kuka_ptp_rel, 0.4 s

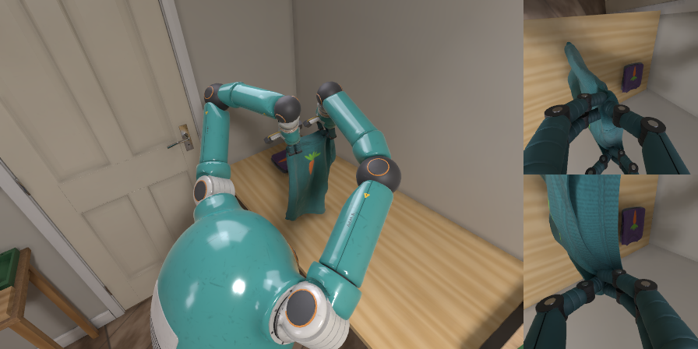R joints 140 17 -68 56 95 -73 -4, 538 246 1161, 37 47 -80, 9 84 53, 0, tips 0 -17 143, 12 -9 142, -12 -4 144. L joints 164 76 -96 125 -69 113 150, 380 248 1160, 32 47 -82, 14 84 53, 0, tips 0 -1 143, 12 -13 146, -12 -17 145. Torso joints 405. Base. Camera -89 -435 1654, 36 72 -59, 84 -52 -12

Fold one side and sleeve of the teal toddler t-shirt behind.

R: PTP_REL {A1 -3.36, A2 6.63, A3 -2.12, A4 11.62, A5 -0.90, A6 2.55, A7 4.26}
L: PTP_REL {A1 -2.30, A2 -5.31, A3 -0.04, A4 1.63, A5 0.36, A6 -3.84, A7 5.81}
